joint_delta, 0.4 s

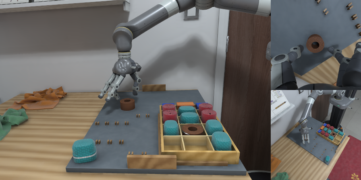R joints 18 70 42 60 -64 73 -52, 778 26 93, 2 2 -100, 61 80 3, 82, tips 0 -54 176, 30 124 157, 0 51 178, -30 125 157. Torso joints 810. Camera 504 932 423, 23 -92 -31, -97 -22 -6

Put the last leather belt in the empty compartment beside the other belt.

R499518496498503477513501t500500500i500500501m500500500r500500500
